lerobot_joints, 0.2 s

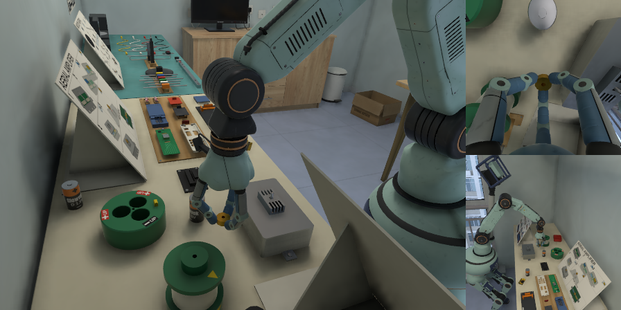R joints -25 19 102 -6 49 -163, 422 200 891, 1 0 -100, -98 -20 -1, 20, tips 0 -18 146, 15 9 147, -15 9 146. Torso joints 186. Base. Camera 401 634 1287, 2 -86 -51, -100 -6 6
{"j1.pos": -24.8, "j2.pos": 19.1, "j3.pos": 102.1, "j4.pos": -5.9, "j5.pos": 48.8, "j6.pos": -163.1, "grip.pos": 14, "thumb_x.pos": 0.0, "thumb_y.pos": -18.4, "thumb_z.pos": 146.0, "index_x.pos": 15.1, "index_y.pos": 9.1, "index_z.pos": 146.6, "middle_x.pos": -15.5, "middle_y.pos": 8.6, "middle_z.pos": 145.6, "t1.pos": 186.0, "forward.pos": 0.0, "left.pos": 0.0, "turn_left.pos": 0.0}

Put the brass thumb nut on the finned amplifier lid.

{"j1.pos": -24.9, "j2.pos": 14.6, "j3.pos": 102.0, "j4.pos": -5.6, "j5.pos": 53.4, "j6.pos": -162.7, "grip.pos": 4, "thumb_x.pos": 0.0, "thumb_y.pos": -3.7, "thumb_z.pos": 139.4, "index_x.pos": -5.6, "index_y.pos": -4.1, "index_z.pos": 133.6, "middle_x.pos": 3.2, "middle_y.pos": -0.6, "middle_z.pos": 134.8, "t1.pos": 186.0, "forward.pos": 0.0, "left.pos": -0.1, "turn_left.pos": 0.0}
